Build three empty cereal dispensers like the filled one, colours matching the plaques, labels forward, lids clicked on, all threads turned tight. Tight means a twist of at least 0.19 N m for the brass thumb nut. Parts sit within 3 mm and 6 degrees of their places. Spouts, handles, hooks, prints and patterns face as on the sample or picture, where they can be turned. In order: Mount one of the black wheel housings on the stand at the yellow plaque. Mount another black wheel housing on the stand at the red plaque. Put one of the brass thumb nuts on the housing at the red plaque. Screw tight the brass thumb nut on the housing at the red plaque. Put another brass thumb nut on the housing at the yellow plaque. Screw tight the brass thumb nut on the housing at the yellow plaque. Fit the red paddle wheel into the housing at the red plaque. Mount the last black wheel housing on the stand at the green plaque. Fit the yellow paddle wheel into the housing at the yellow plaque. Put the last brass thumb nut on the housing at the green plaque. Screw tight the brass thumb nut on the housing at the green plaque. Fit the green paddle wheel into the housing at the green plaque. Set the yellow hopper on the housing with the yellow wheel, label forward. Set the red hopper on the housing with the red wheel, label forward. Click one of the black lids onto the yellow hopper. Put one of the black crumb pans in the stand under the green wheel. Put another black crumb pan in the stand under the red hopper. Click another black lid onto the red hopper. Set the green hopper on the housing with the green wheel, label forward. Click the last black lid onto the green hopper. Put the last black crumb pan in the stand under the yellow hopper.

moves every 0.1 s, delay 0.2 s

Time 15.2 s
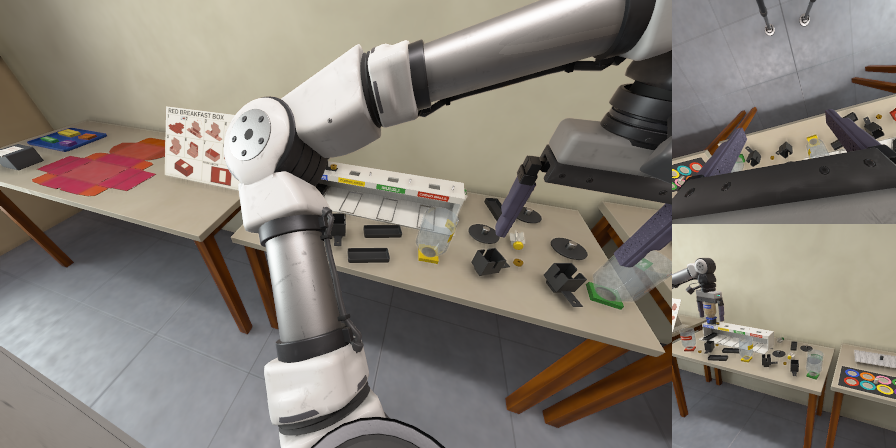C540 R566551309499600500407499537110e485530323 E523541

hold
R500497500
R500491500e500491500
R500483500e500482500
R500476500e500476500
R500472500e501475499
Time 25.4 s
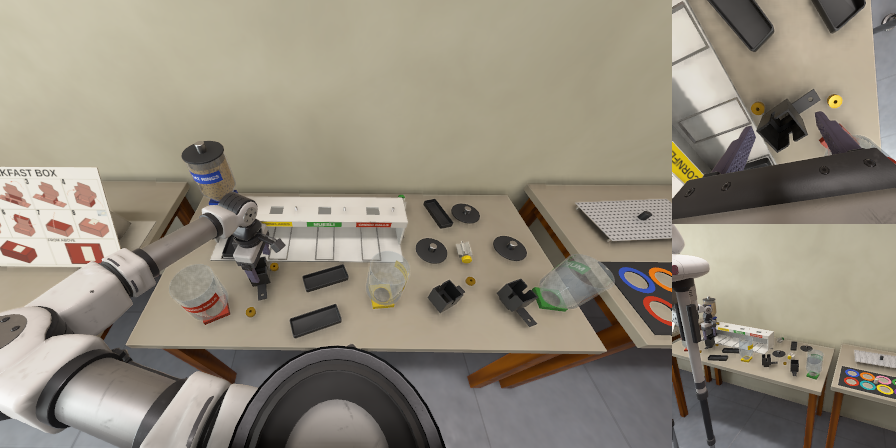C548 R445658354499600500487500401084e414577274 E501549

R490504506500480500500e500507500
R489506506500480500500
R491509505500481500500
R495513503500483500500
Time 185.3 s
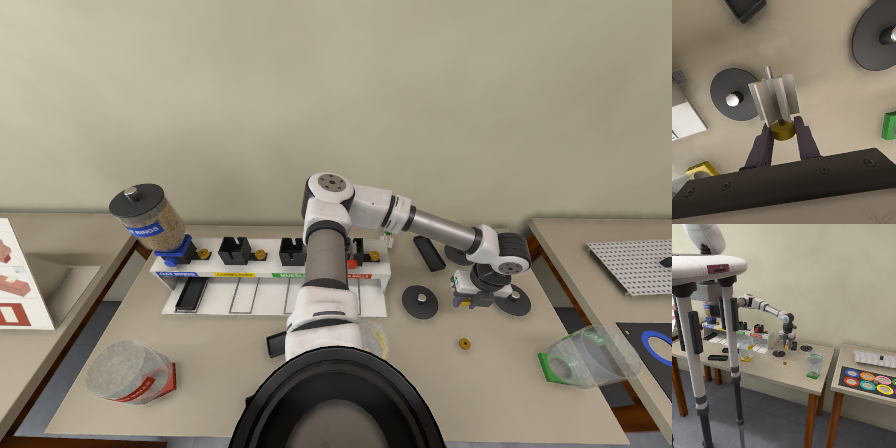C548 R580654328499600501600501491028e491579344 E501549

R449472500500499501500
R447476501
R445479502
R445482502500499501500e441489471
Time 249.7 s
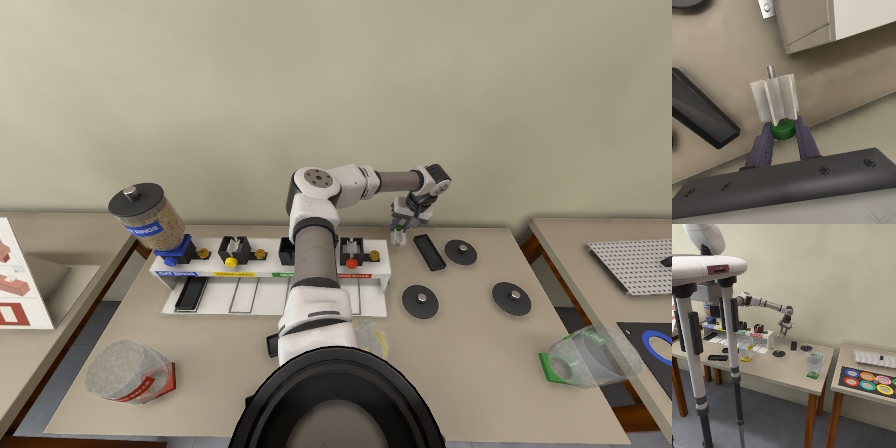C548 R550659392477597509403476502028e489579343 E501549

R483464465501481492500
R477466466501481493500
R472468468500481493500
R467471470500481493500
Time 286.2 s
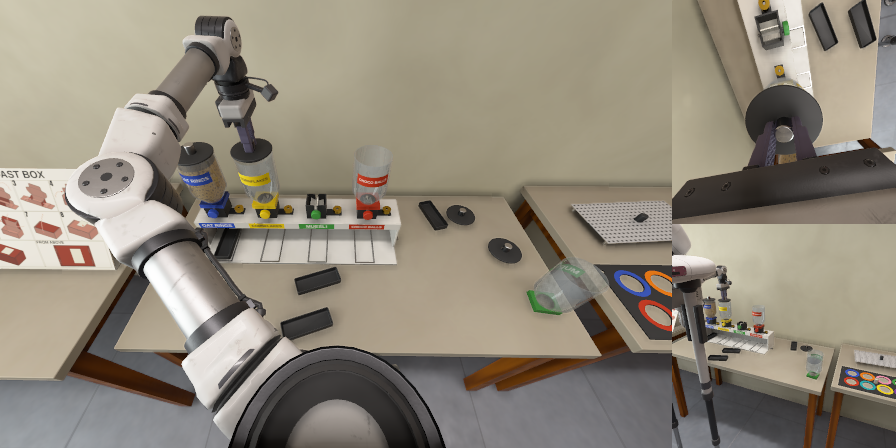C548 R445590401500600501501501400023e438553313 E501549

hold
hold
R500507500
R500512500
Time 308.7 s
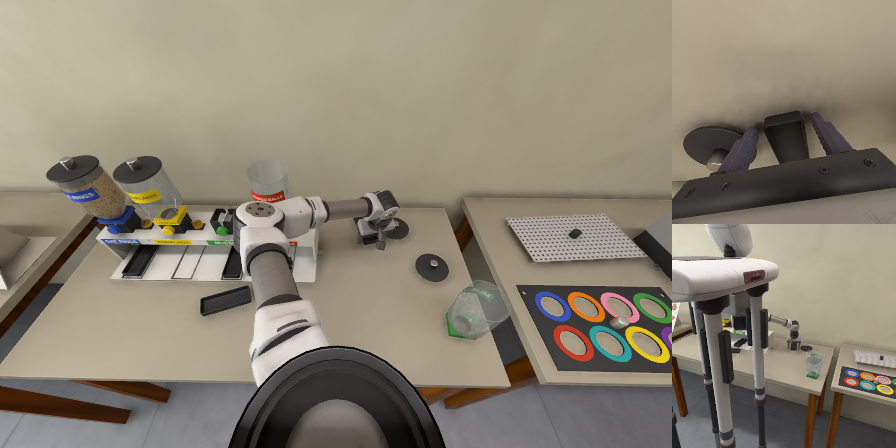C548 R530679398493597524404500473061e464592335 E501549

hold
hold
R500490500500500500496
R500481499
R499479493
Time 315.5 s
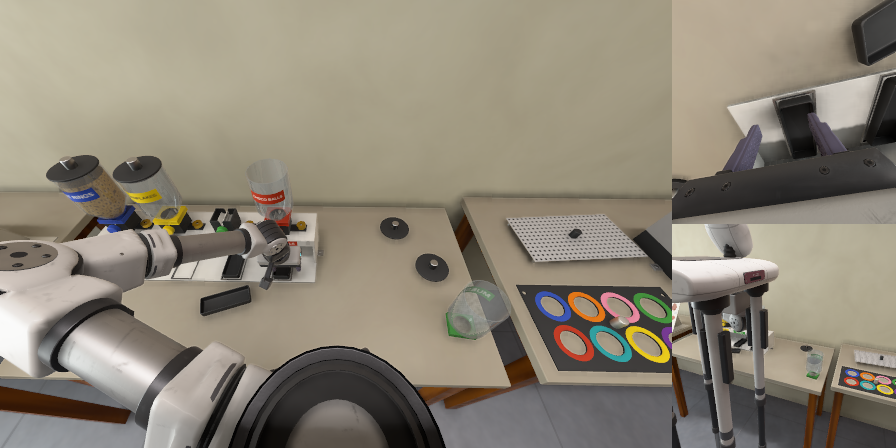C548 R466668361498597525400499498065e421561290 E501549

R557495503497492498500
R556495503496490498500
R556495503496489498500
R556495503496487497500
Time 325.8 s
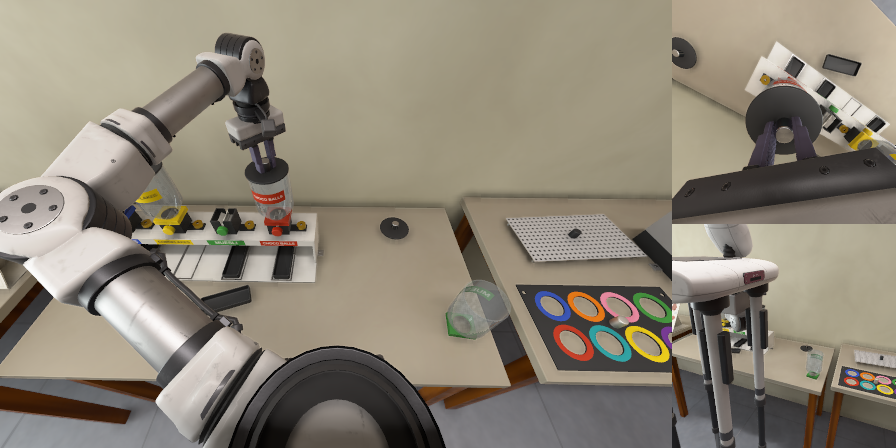C548 R457592384498600501430499429023e428552301 E501549

hold
hold
R501510500
R501502500
R501497500
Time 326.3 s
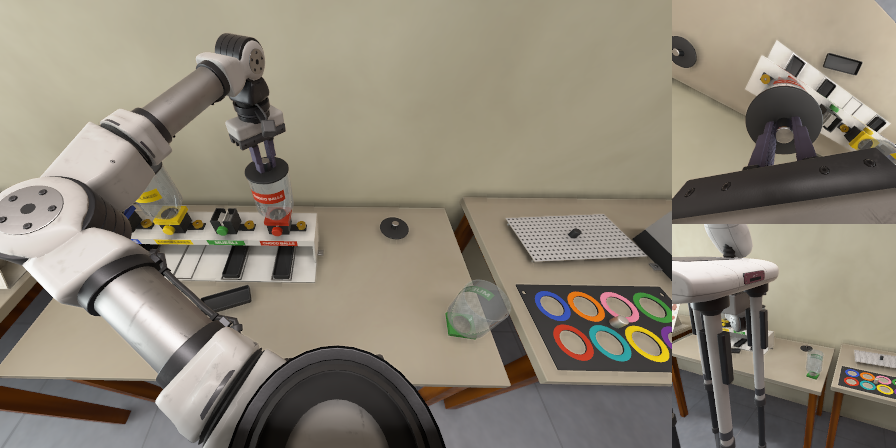C548 R457592384498600502430500429023e428552301 E501549

R501493500
R501492499
hold
hold
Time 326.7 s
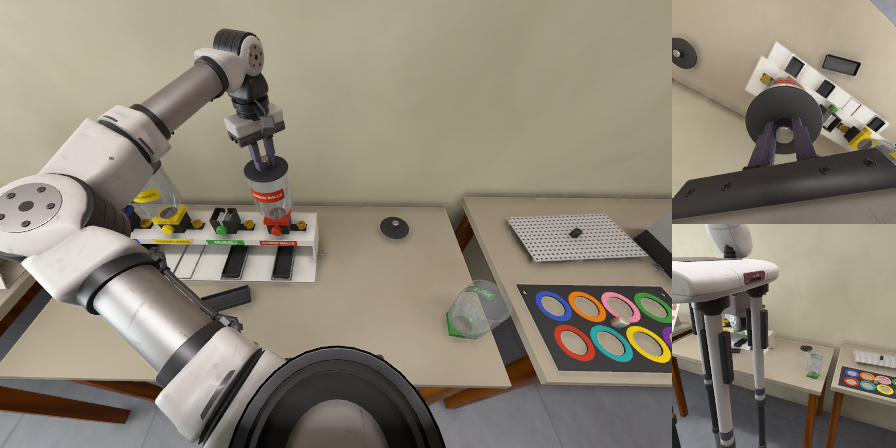C548 R458590383498600500430499429023e429551300 E501549

hold
R501501500
R501504500
R501504500
R500503500500500499512
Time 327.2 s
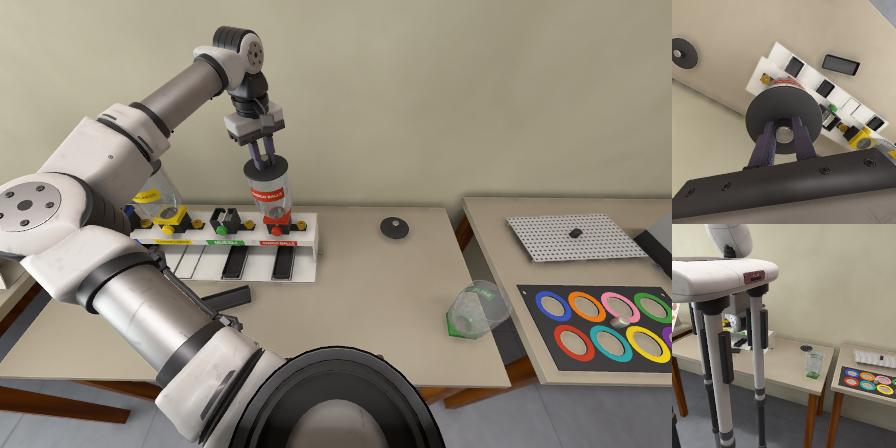C548 R458590383498600501430499429023e429551300 E501549

hold
hold
hold
hold
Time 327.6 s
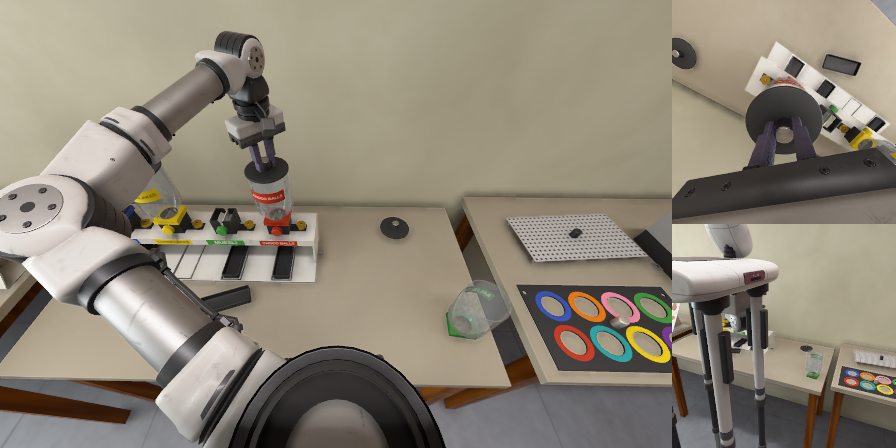C548 R458592383498600500430499429023e428551300 E501549

hold
hold
hold
R500489500
R501479499
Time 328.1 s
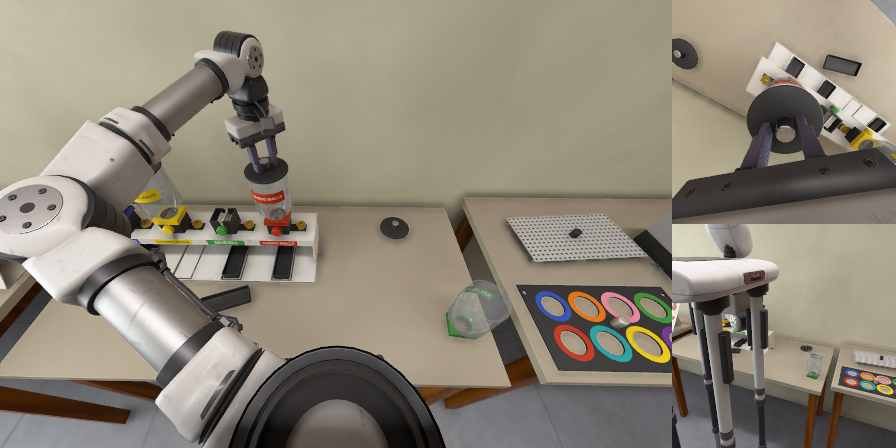C548 R458591383499600501430499429035e428552300 E501549

R506477495
R514484490500500500540
R526493482500499500540
R537500475500499500540
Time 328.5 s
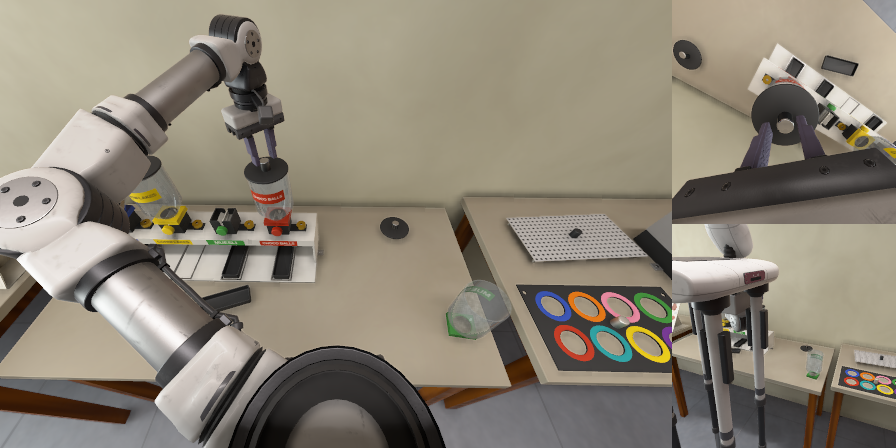C548 R459585383499600501430500429035e429548300 E501549

R545506471499499500540
R548508470499498500540
R550510470499497499538e502494500
R551511471500497499500
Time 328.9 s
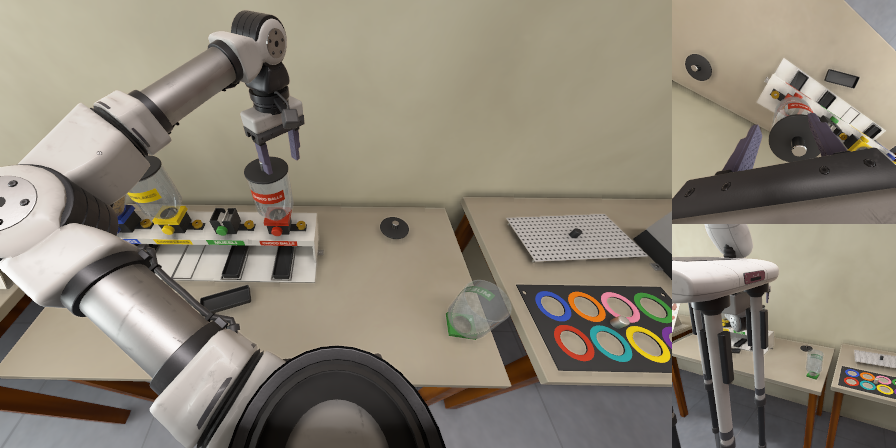C548 R475585372498600500431499428075e429546298 E501549

R551512472500497499500
R552514473500497499500
R552515474499496499500
R552515475499496500500
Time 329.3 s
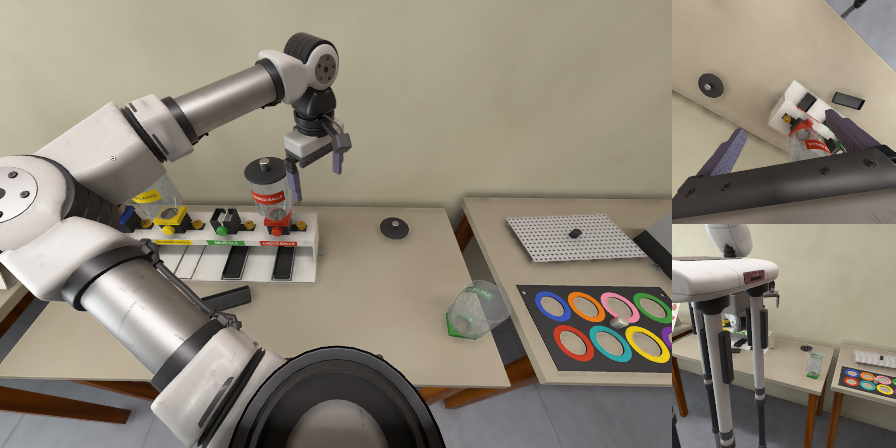C548 R495590361499600501434500425110e432544301 E501549

R552515475500496500500e518508528
R552516476500496499500e521511531
R551518477499496499500
R551518478499496500500
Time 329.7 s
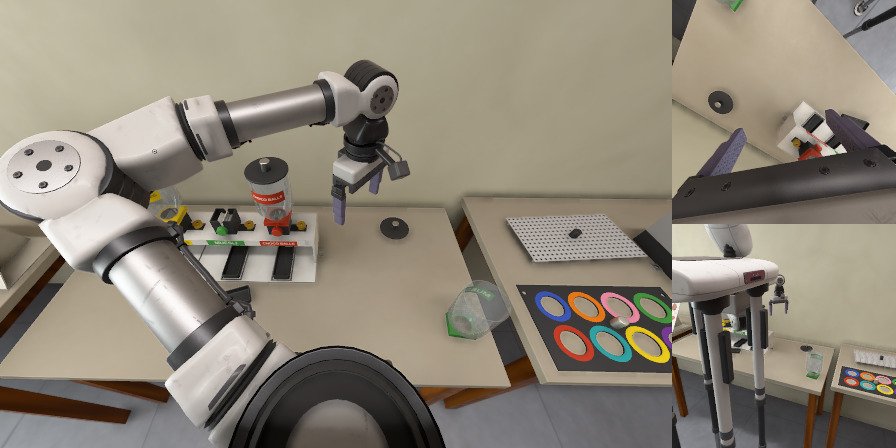C548 R514595352498600501438499422110e437544308 E501549

R551519478500496500500e534512534
R551520479500496499500e537518535
R551522480500496499500
R551523480500496500500
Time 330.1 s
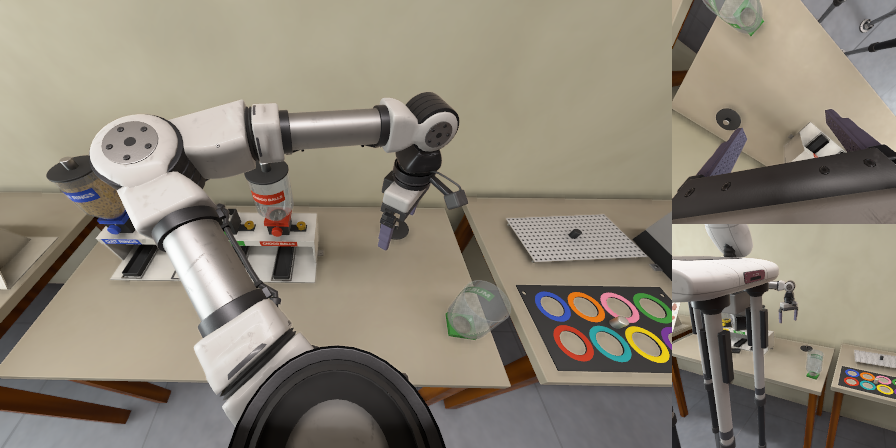C548 R538604342498600500443499418110e453548325 E501549

R550524480500497500500
R549526481500497499500
R547529482500497499500
R546531482
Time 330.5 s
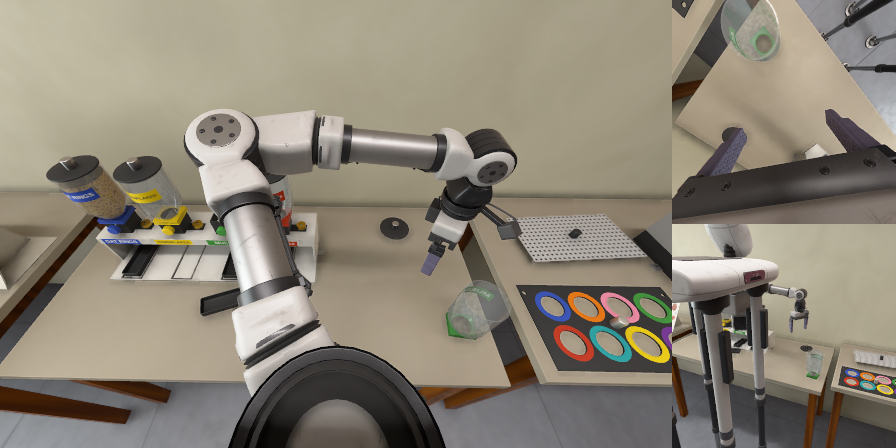C548 R556612335498600500447499415110e467549333 E501549

R542532483500499500500
R537532485500499500500
R527528489
R518521492500499499500
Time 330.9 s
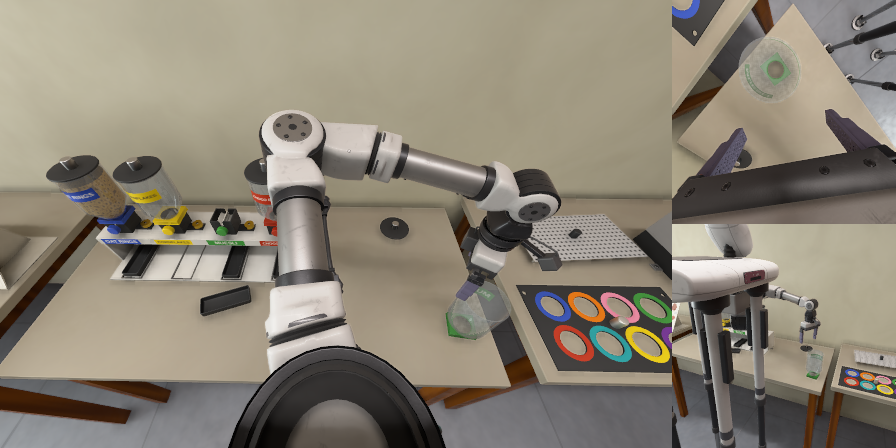C548 R575625328498600500450499414110e488553340 E501549

R509512496
hold
hold
hold
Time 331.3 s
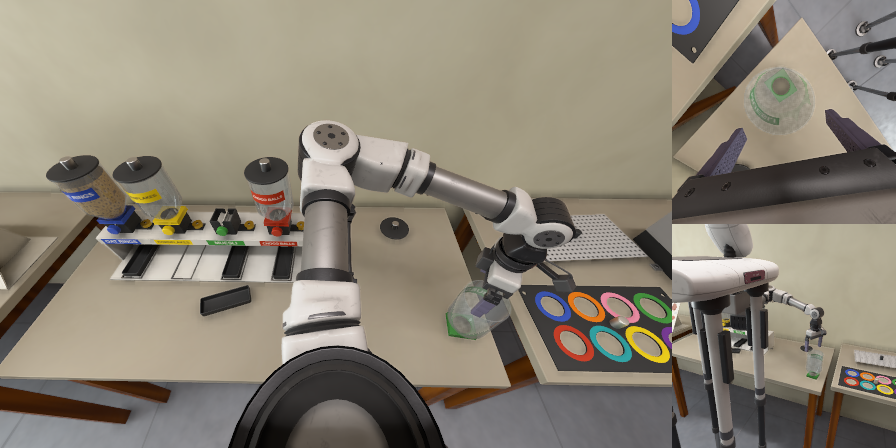C548 R584634325499600500451500413110e498558342 E501549

R498506502
R497513504
R498520502499500500500
R502523499
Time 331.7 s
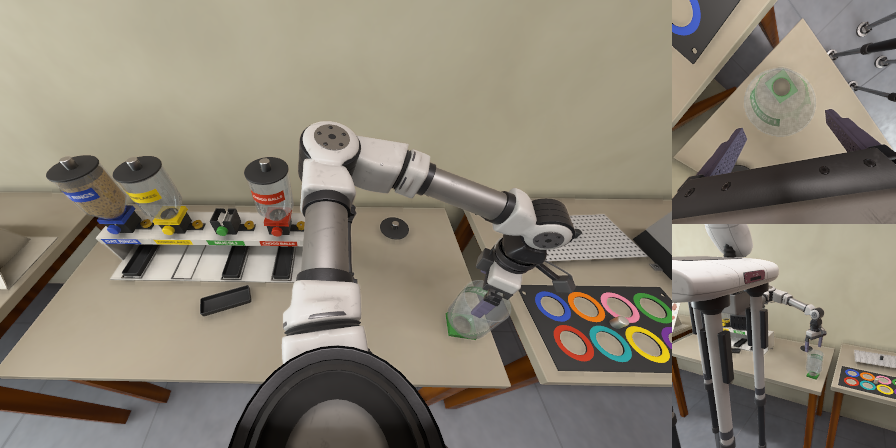C548 R583635326499600500451500413110e498559343 E501549

R508523495
R512519493
R512513493
R510507494
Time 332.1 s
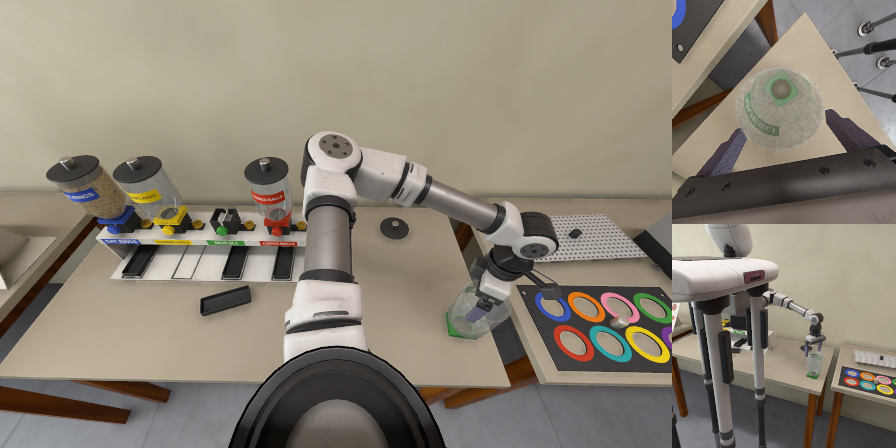C548 R585644325499600499451499413110e502564343 E501549

R506503496
hold
hold
R500500500500500500491
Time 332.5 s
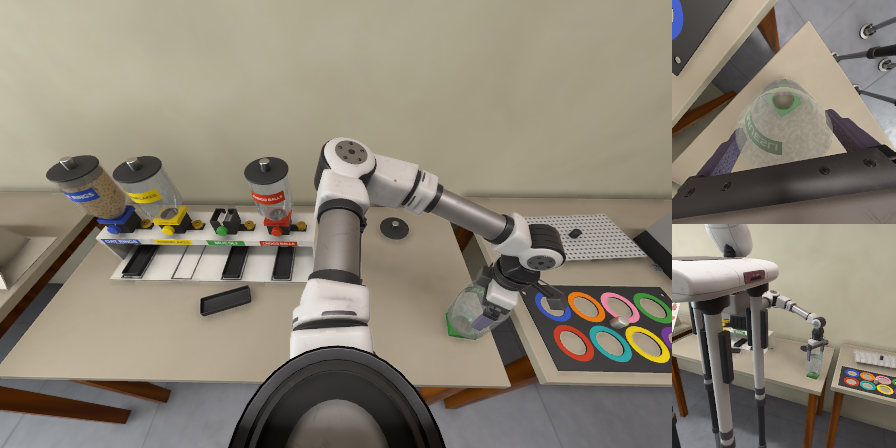C548 R589647323499600500451499413110e505565344 E501549

hold
hold
hold
hold
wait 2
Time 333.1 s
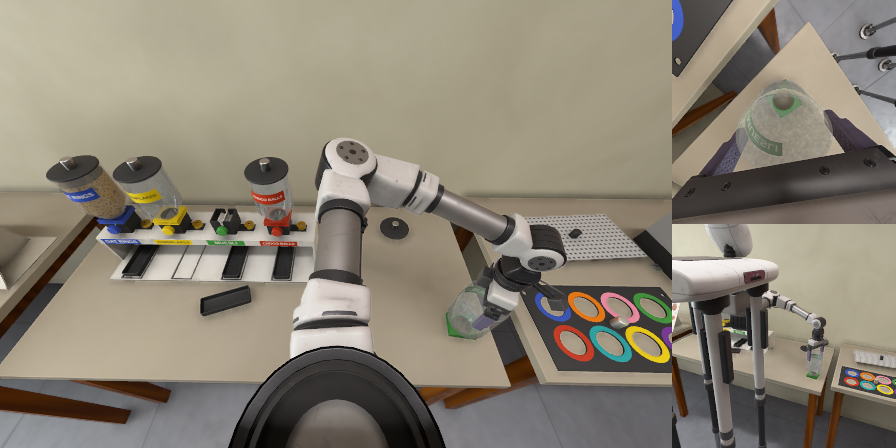C548 R589647323499600500451499413103e505565344 E501549

hold
R500494501500500500497
R500488501
R500483500
R500484499500497500500
R500489500500477500500
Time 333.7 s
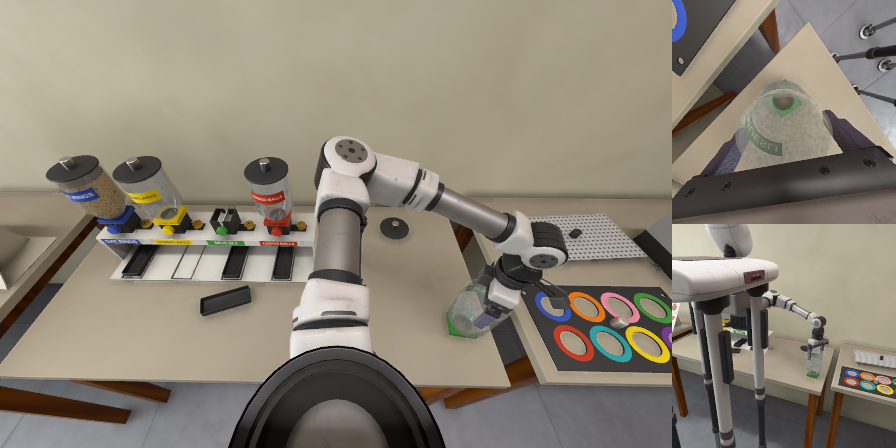C548 R589644323499600500451499413103e504563343 E501549

R500496500500456500500
R500499500500443501500
R498499500500444501500
R490494503501460501500
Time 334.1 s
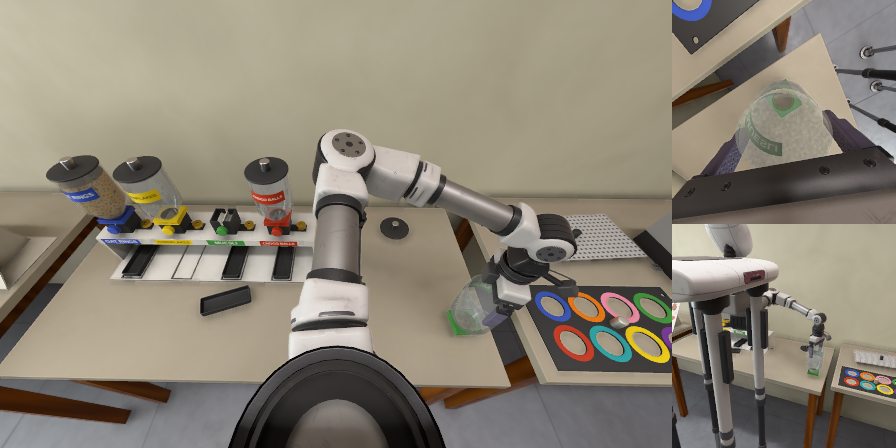C548 R589641323500600499489499401103e504561343 E501549

R479488507501477500500
R467482510500484500500
R458478511500484500500
R451476510500482500500
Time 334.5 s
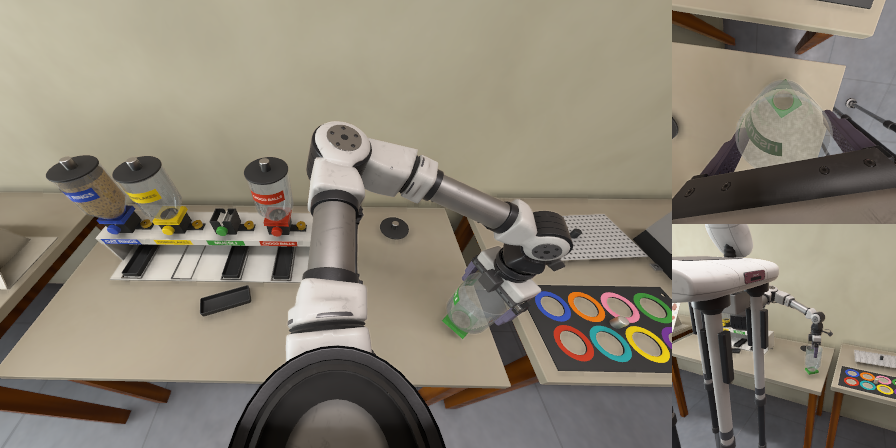C548 R583638324499600500539500408103e496556342 E501549

R448476508500481500500
R446477507500481500500
R446477506500481500500e441496476
R446478505500481501500e440507475
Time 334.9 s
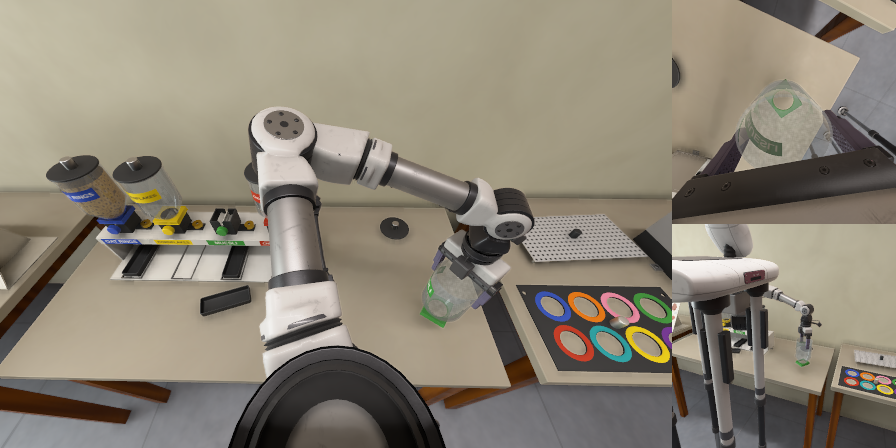C548 R566630328500600500559500419103e479550337 E501549

R445479504500481501500e442504469
R445480503500481500500
R444480503500480500500
R444480503500480501500
